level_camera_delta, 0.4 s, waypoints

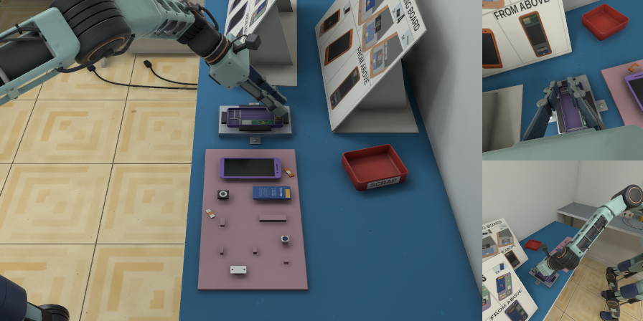R 82 844 1031, 68 73 0, 0 0 -100, 24. Camera 1692, 0 70 71, 100 0 0

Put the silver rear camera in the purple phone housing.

R501474443500500500500
